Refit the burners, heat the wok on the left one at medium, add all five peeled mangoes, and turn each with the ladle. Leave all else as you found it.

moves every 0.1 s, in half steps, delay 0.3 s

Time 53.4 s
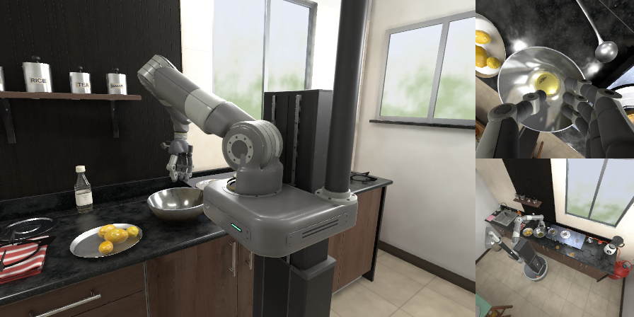C512 R425583534494599486530515594030t500472676i530526678m500525678r470526678e437479454

R410500412506438500500
R408500407506438500500
R408500407504438502500e486486434
R408500407504438504500
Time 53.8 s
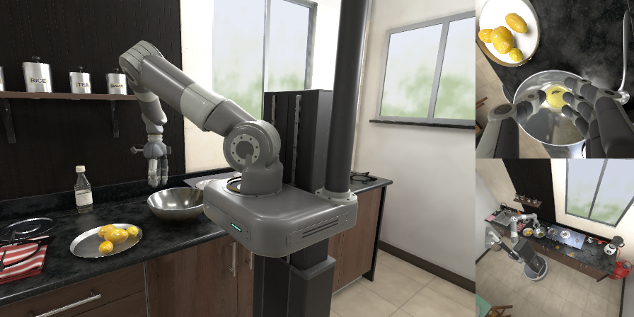C512 R406583515501600490483510598030t500472676i530526678m500525678r470526678e431473438

R408500407504440504500
R412500410504440504500
R416500414504438506500
R416500416504438506500
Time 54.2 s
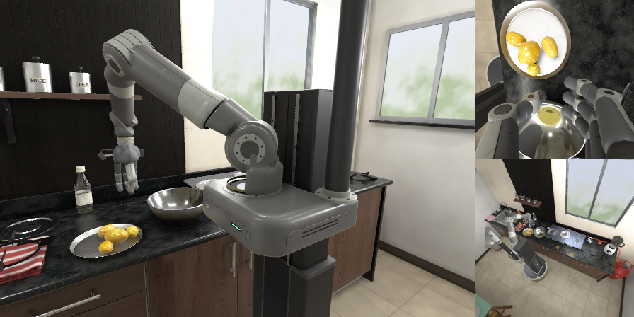C512 R385583494502600495439505579030t500472676i530526678m500525678r470526678e428470423

R414500414504440506500
R410500410502440506500
R410500408500442506500e487518476
R410500410498444508500e485524478
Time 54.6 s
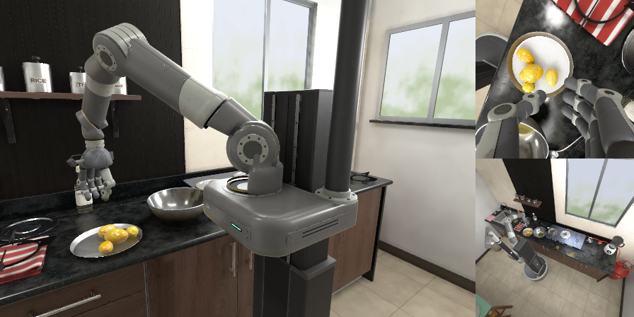C512 R366583475500600499409500541030t500472676i530526678m500525678r470526678e428468414

R410500410498444508500e482526484
R410500410500444508500
R410502410500442508500
R414502414498442506500
